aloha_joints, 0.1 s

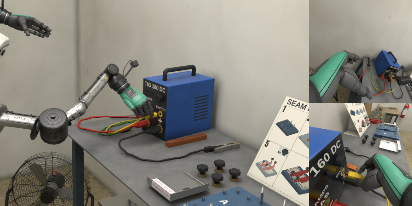R joints 99 30 -56 77 24 -101 113, 758 -248 115, 52 11 -84, 22 -98 1, 6, tips 14 32 124, 16 60 125, 6 45 63, -10 43 56, -22 41 51. L joints 121 75 -29 132 93 -92 115, 410 185 380, 49 -72 -49, -83 -56 -2, 96, tips 15 12 123, 21 -106 124, 4 -106 125, -13 -107 122, -28 -104 102. Torso joints 90. Base. Camera 142 -1715 663, 38 88 -30, 92 -39 4
[2.110, 1.306, -0.512, 2.309, 1.621, -1.598, 2.013, 1.00, 0.015, 0.012, 0.123, 0.021, -0.106, 0.124, 0.004, -0.106, 0.125, -0.013, -0.107, 0.122, -0.028, -0.104, 0.102, 1.726, 0.523, -0.981, 1.349, 0.421, -1.762, 1.978, 0.06, 0.014, 0.032, 0.124, 0.016, 0.060, 0.125, 0.006, 0.045, 0.063, -0.010, 0.043, 0.056, -0.022, 0.041, 0.051, 0.090, 0.000, 0.000, 0.000]

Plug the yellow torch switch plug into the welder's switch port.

[2.110, 1.305, -0.513, 2.310, 1.621, -1.599, 2.014, 1.00, 0.015, 0.012, 0.123, 0.021, -0.106, 0.124, 0.004, -0.106, 0.125, -0.013, -0.107, 0.122, -0.028, -0.104, 0.102, 1.741, 0.494, -0.985, 1.291, 0.417, -1.744, 1.963, 0.00, 0.016, 0.040, 0.122, 0.017, 0.054, 0.123, 0.006, 0.044, 0.063, -0.010, 0.042, 0.056, -0.021, 0.041, 0.051, 0.090, 0.000, 0.000, 0.000]
